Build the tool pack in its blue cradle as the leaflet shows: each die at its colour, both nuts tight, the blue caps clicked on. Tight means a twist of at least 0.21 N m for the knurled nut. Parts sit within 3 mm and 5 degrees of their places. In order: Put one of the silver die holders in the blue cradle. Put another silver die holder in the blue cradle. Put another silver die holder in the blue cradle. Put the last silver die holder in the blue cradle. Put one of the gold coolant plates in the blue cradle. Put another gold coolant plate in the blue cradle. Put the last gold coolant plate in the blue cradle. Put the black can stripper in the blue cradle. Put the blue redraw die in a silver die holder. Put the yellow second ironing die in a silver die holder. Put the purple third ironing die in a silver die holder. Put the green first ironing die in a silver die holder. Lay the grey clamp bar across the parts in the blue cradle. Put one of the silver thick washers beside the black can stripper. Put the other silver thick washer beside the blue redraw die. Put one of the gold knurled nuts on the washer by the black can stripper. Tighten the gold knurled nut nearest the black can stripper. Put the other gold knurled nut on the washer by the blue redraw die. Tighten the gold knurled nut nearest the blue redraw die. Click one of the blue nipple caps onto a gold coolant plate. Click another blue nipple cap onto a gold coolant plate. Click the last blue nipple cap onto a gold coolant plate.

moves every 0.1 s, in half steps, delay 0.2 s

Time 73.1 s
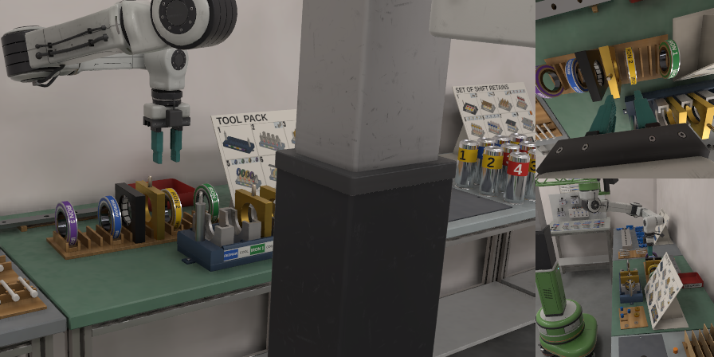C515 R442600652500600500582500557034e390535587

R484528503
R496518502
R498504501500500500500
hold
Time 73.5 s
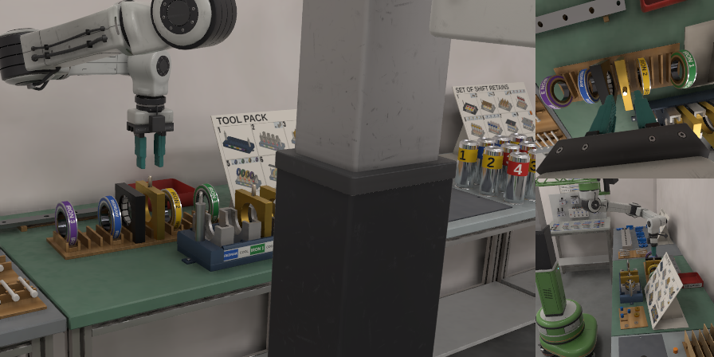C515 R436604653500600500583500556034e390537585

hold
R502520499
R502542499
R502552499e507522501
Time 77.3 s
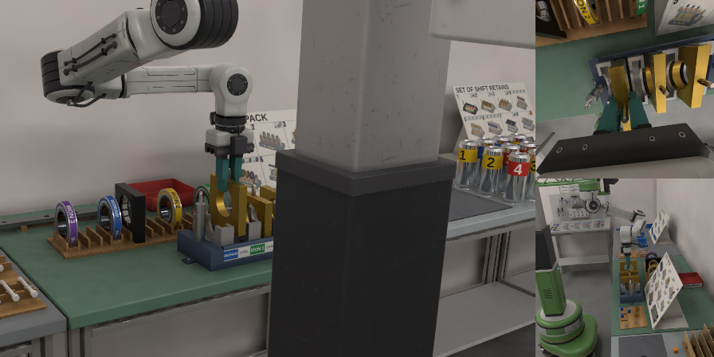C515 R483608627500600500581500559020e404547602

R500522500500498500500
R502522499
R502522499
R500522500
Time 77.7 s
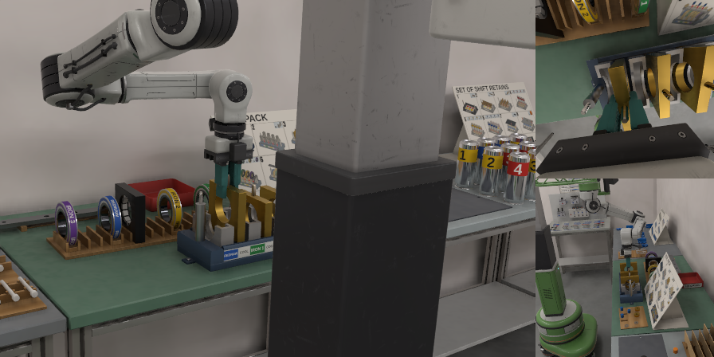C515 R483613627500600500580500559020e405549601

R500520500
R500516500
R500512500
R500510500
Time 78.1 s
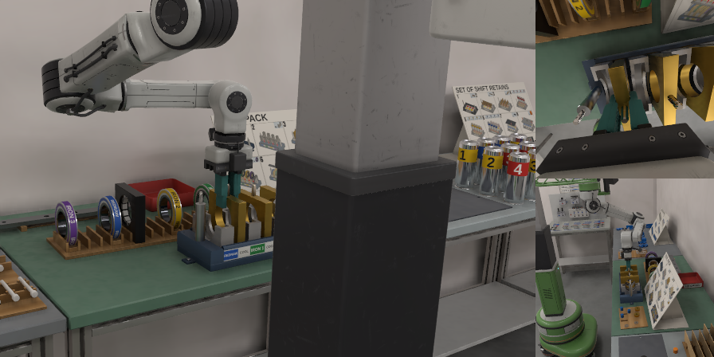C515 R483618627500600500580500559020e405551600

hold
hold
R500496500
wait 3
R500500500500500500510
R500500500500500500505
hold
hold
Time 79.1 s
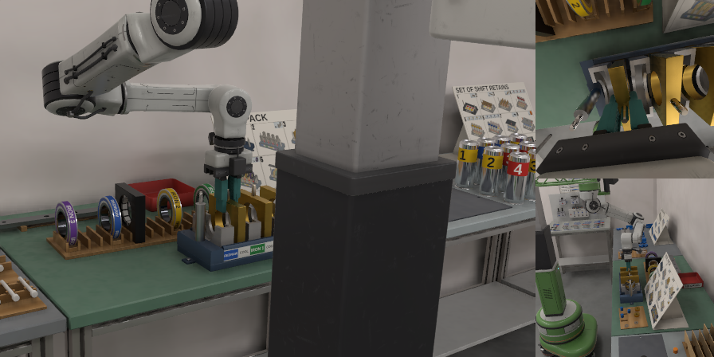C515 R483619627500600500580500559020e405552600

R500498500
R500476500
R499448498500500500511
R488428503
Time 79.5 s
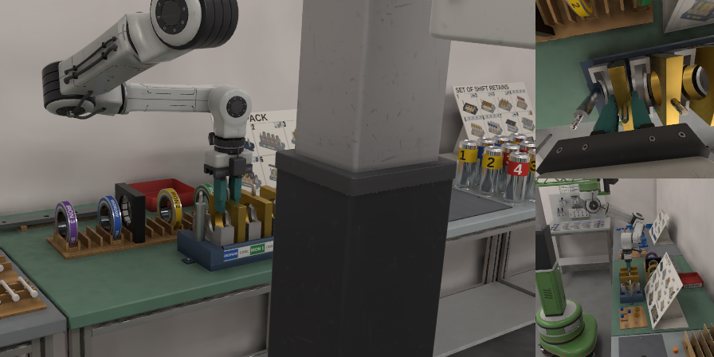C515 R483619627500600500580500560025e405551600

R472422511
R445438523500502500500
R418464533
R400486542500502500500
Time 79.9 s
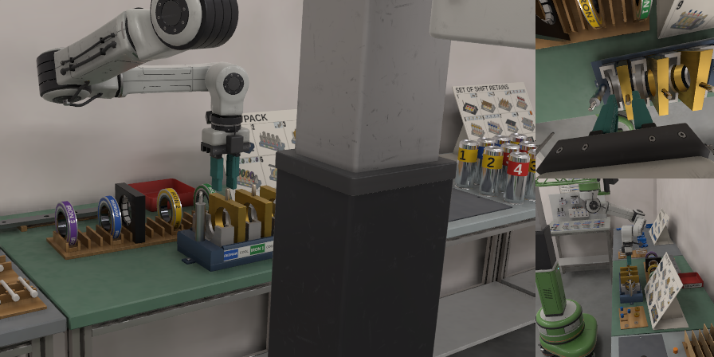C515 R478604629500600500581500559036e400543599

R390496544
R385500547500502500500
R385502547500504500500
R388502548
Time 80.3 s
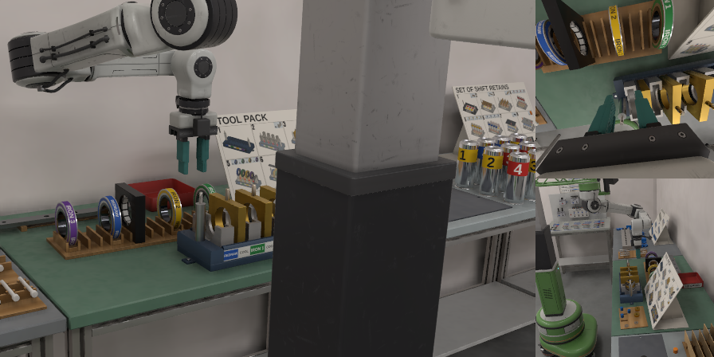C515 R456601638500600500581500558036e390536586

R388502548501502502500
R400502540501502502500e489484481
R418506532e492486488
R447518523
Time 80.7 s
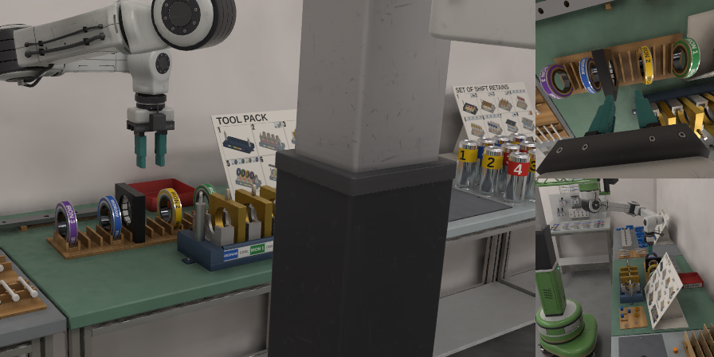C515 R432601648500600500583500556036e386533580

R472532511
R491526504
hold
hold
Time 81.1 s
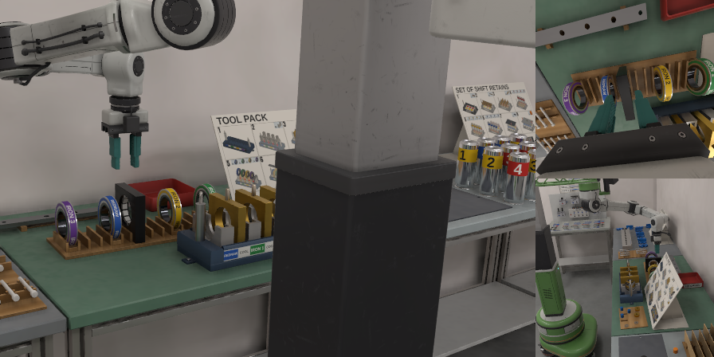C515 R422606652500600500583500556036e387535579

R500498500500502500500
hold
R500506500
R500524500
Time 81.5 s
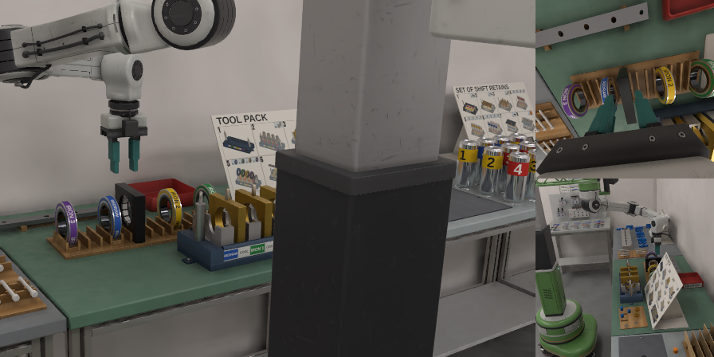C515 R421607653500600500583500555036e387535579

R503538501
R503544501
R500542500
R500536500
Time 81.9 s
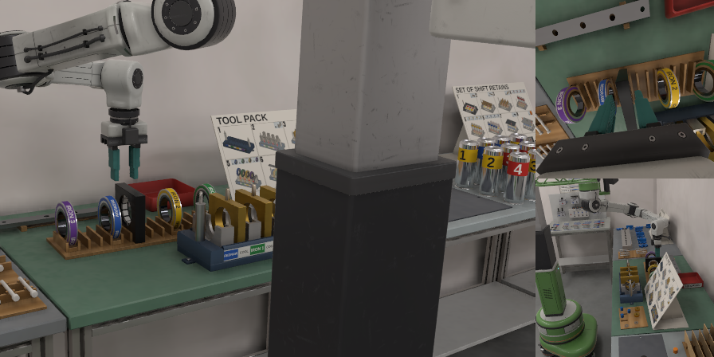C515 R422614653500600500583500555036e388539579

R500530500500502500464
R500524500
R502516499
hold
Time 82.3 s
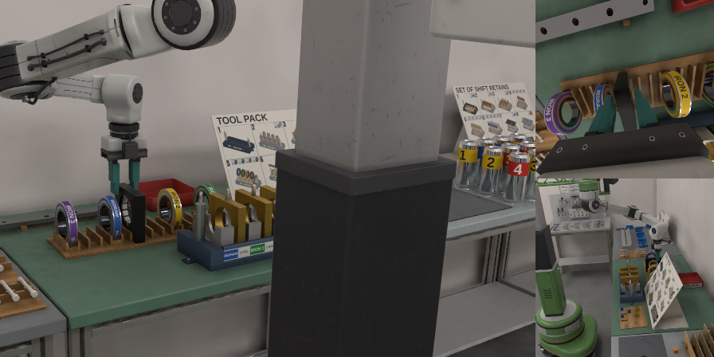C515 R421621653500600500584500555035e389543579

hold
hold
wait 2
R500470500e491478500
R500436500
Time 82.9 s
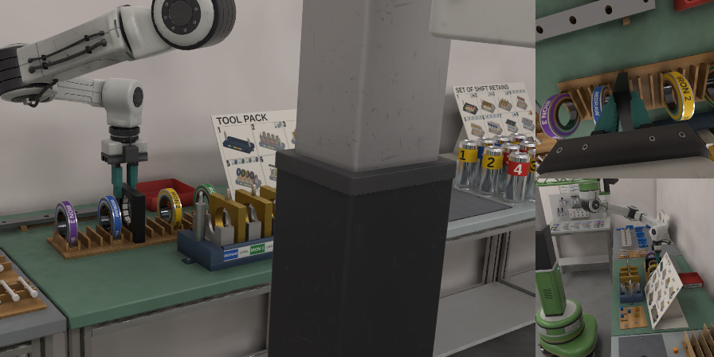C515 R422622653500600500584500555024e390543579

R500402500
R503386501
R516388501e489440510
R537402503e497446521
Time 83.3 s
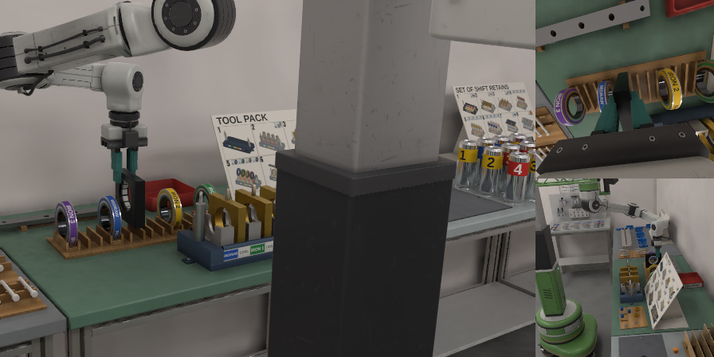C515 R422606653500600500584500555024e386533579

R570430509500498500500e510466540
R596456513e522482558
R614474513e533492571
R621480514500498500500e543498579
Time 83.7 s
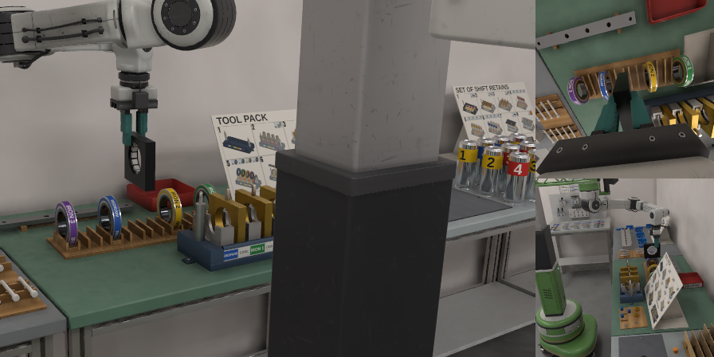C515 R433589654500600500583500555024e388525587

R624484515e552498584
R624484515499498498500e558500581
R624484515e567502582
R625484513500498500500e575498582
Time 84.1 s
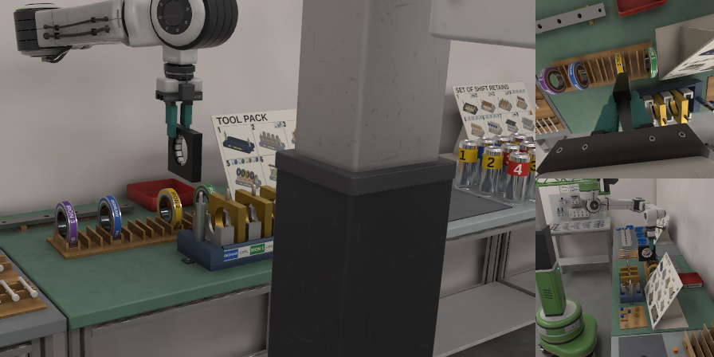C515 R455585657499600500583500556024e396525600

R625484513500498500500e580496578
R623484513e586496572
R623484513499498498500e593496567
R621486514e597494561
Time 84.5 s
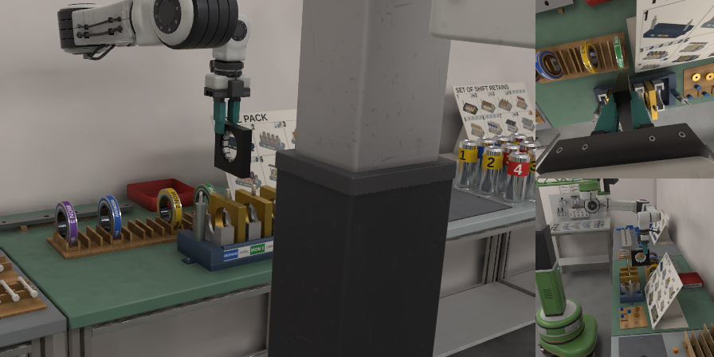C515 R486582661499600500582500558024e417524622

R617492514e597496552
R605504513500498500500e593498543
R579526508
R548546504
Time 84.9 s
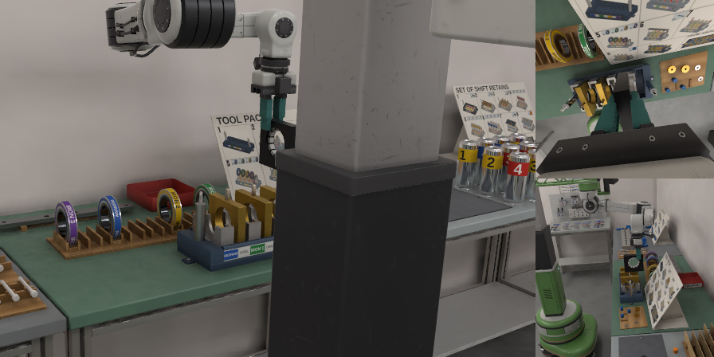C515 R512580664500600500581500558024e438523634

R523560502
R509566500
R502568499
R499568498e503534492
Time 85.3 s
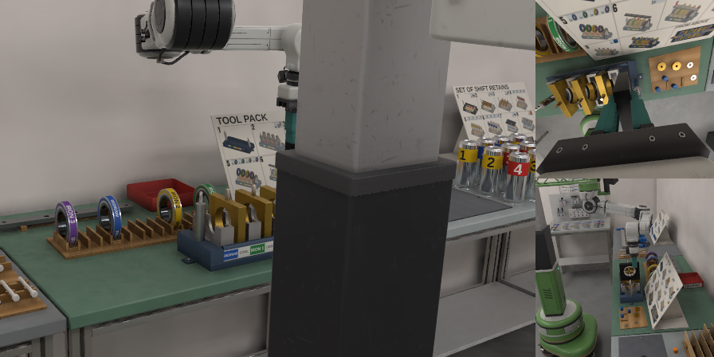C515 R521591665499600500581500559024e445531635

R500560500e504526494
R500548500
R499528498
hold
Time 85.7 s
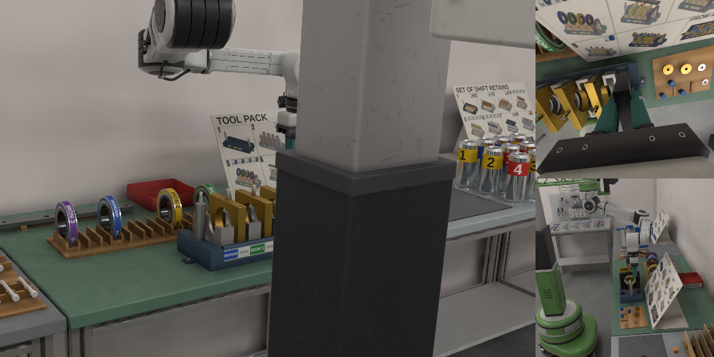C515 R521606665499600500581500559024e446537634

hold
hold
R500506500
R500516500
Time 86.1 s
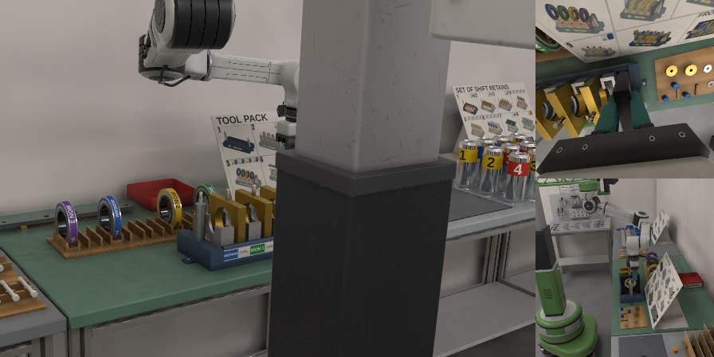C515 R521608665500600500581500559024e446538633

R500522500
R500522500
R502524499
R500524500
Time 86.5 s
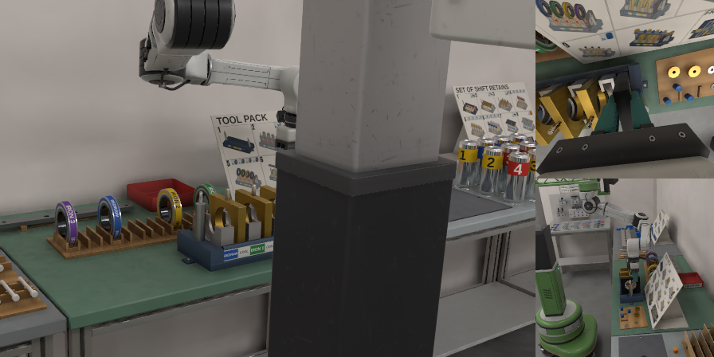C515 R521613665500600500581500559024e446541633

R499522498
R499518498
R500514500
R500510500
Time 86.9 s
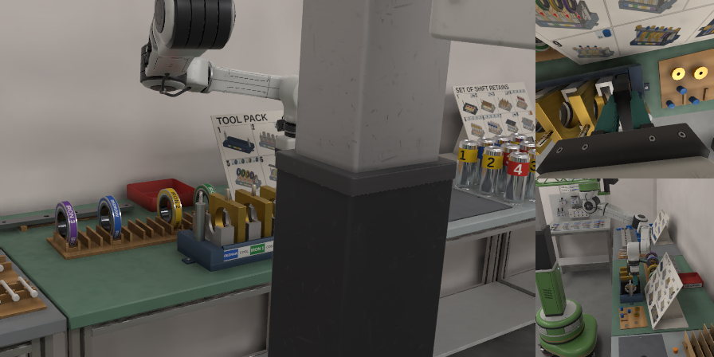C515 R521618665500600500581500559024e447544632

hold
hold
R500498500500500500500
hold
hold
hold
R500500500500500500510
R500500500500500500505
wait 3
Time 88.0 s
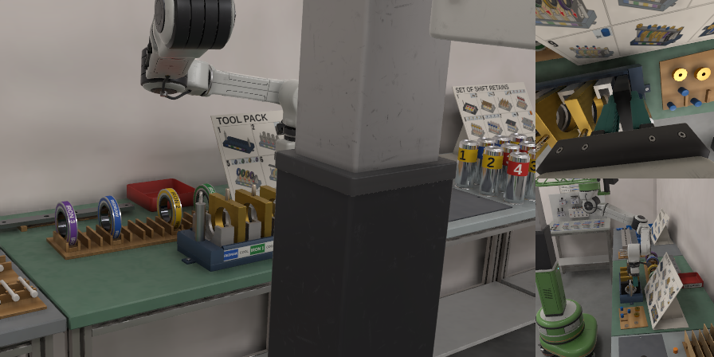C515 R521619665500600500581500559024e447544632

hold
R500496500
R500476500
R499448498500500500503
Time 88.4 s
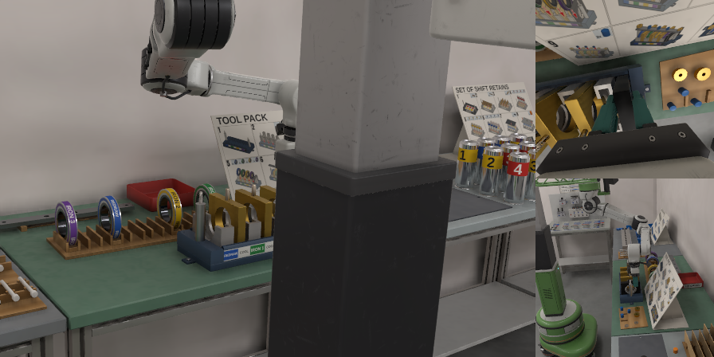C515 R521619665500600500581500559029e447544632

R487428495
R471420494
R440438486e438464489
R413464479e414476472
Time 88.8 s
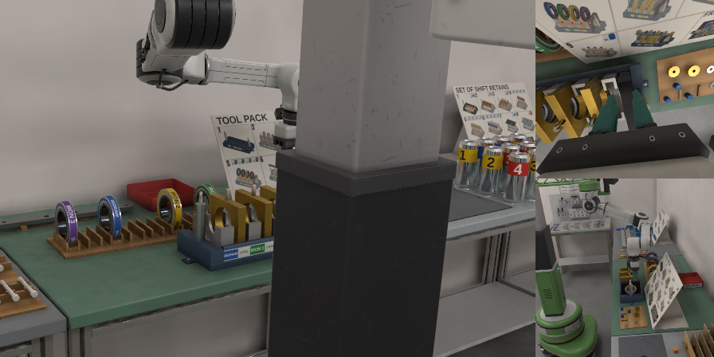C515 R519608665500600500581500559032e445540632

R391486474500502500500e399490454
R383496471e396496442
R378500470e399494434
R378502471e405492427
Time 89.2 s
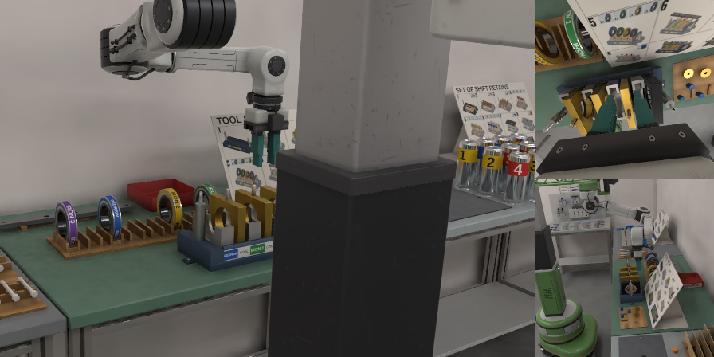C515 R496601659500600500581500558032e422535623

R378502471e410492420
R378502471498502501500e414490414
R378502471e425488414
R378500471e432486410
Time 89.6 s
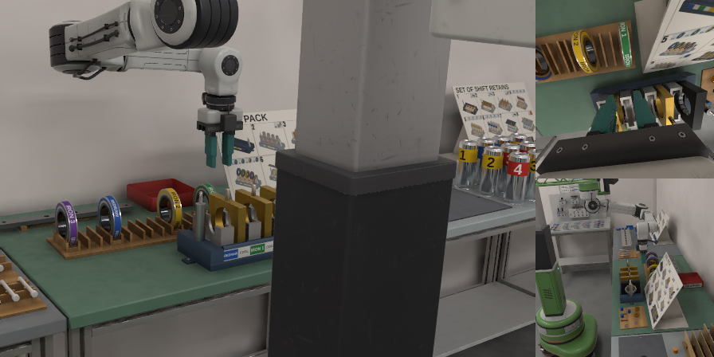C515 R469601653500600500582500558032e402533606

R378500471e439488407
R377502469500502500500e447486405
R380502470e454484407
R381502471e463484411
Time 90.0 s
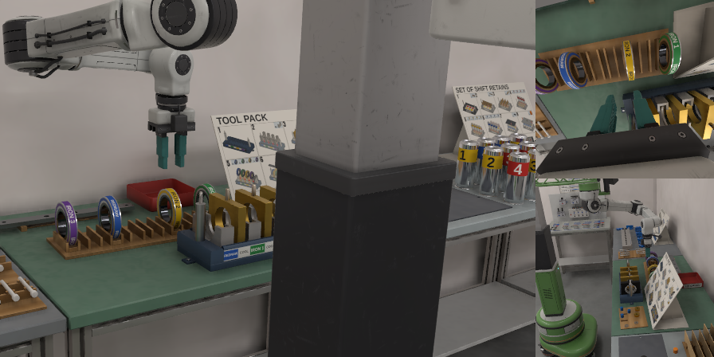C515 R443602646500600500582500557032e388530585

R393502475
R410504478
R442518485
R470530492
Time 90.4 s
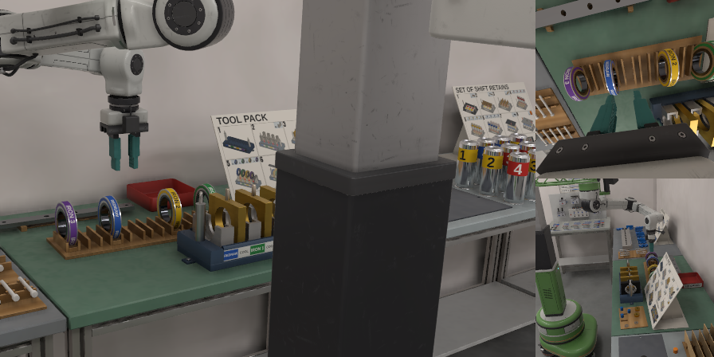C515 R420602640501600500582500557032e382528568

R490526498501502502500
R496510500
hold
hold
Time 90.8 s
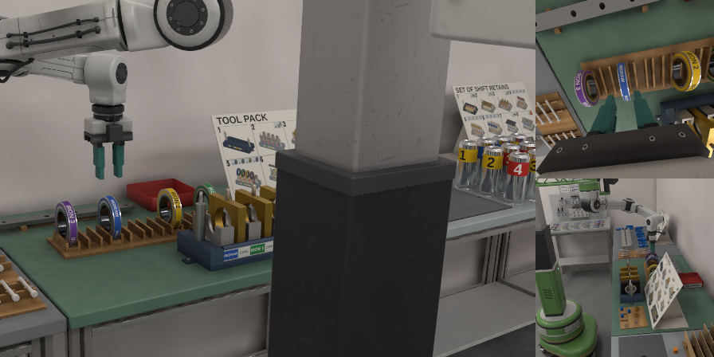C515 R415607639500600500583500556032e382530566

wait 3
R502500499
hold
hold
R500518500
R500538500
R502548499
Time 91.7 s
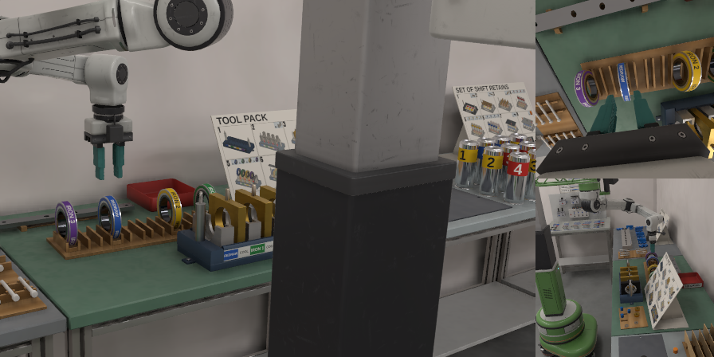C515 R416608639500600500583500556032e382531566

R502548499
R500542500
R500536500500502500468e505514506
R502528499
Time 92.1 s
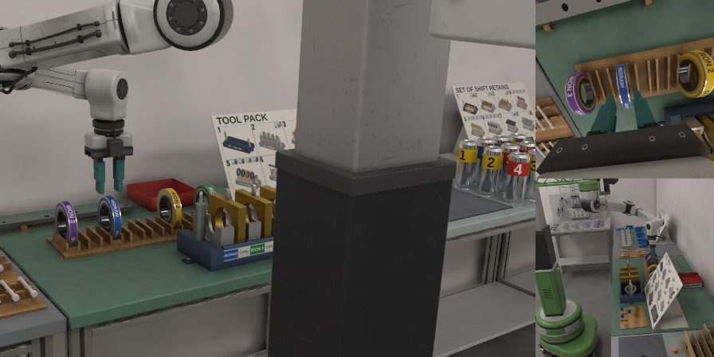C515 R416618639500600500583500556032e384537566

R502518499500500500500
R500510500
hold
hold
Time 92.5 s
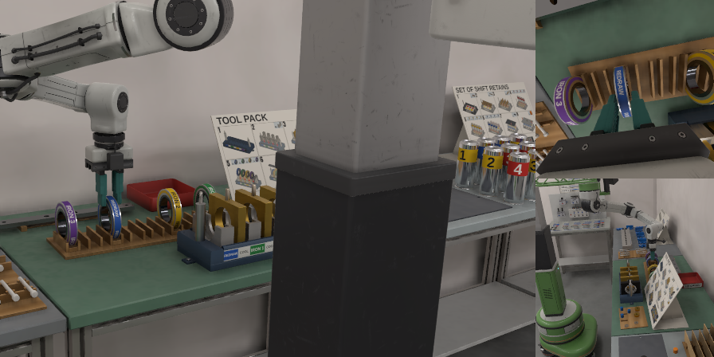C515 R416623639500600500583500556021e384539567

hold
hold
R501472502
R504442500
R518410496
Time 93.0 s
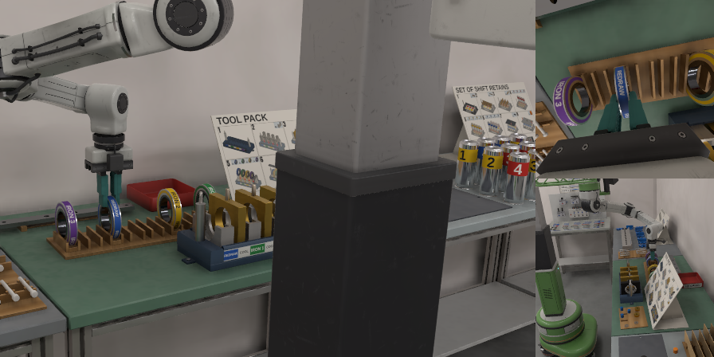C515 R416622639500600500583500556018e384538567

R539396489
R569406481500498500500e492454512
R592426475e499464527
R606442471e507480539
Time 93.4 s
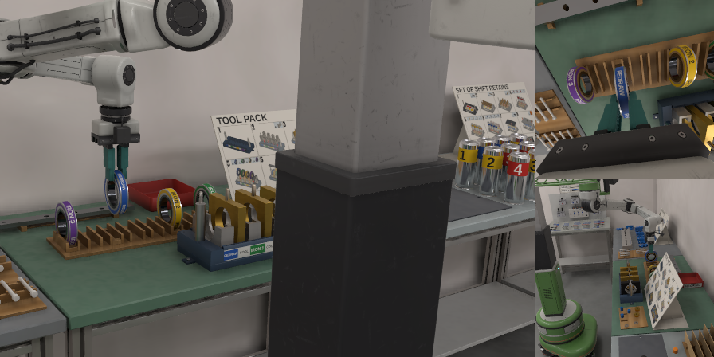C515 R424603637500600500582500557018e382529568

R607446470500498500500e511486548
R609448469e516488559
R609448469e520486568
R607450470499498498500e532490578
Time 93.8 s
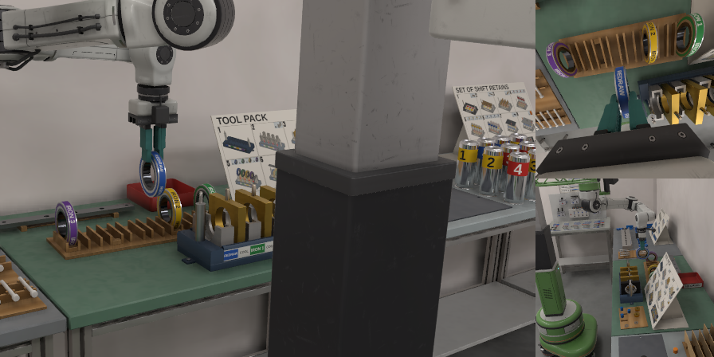C515 R447592631499600500582501557018e384525578

R604454472e538494582
R589474474e539498575
R573496477
R549526486500498500500
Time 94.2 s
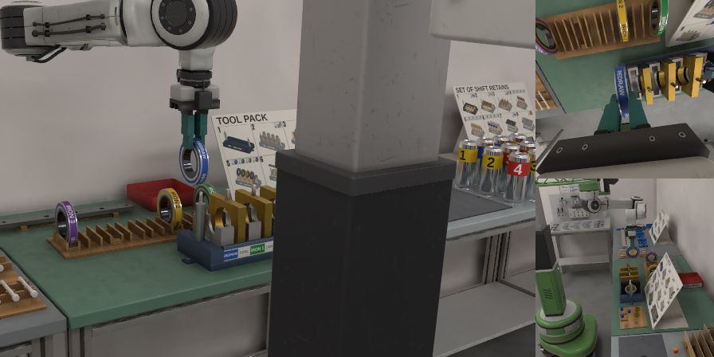C515 R469584624500600500581500558018e392524595

R528548494
R512560497
R504562498
R499556498
